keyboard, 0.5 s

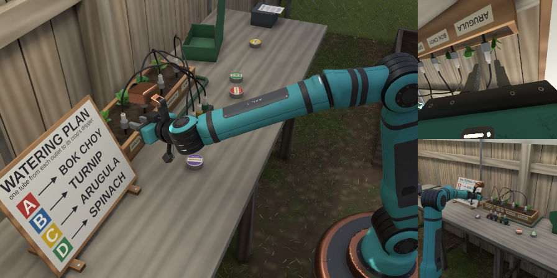R -211 782 1026, -69 31 65, -68 0 -73, 28. Camera 1778, 0 64 77, 100 0 0

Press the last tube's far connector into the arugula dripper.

> d14 r11 s14
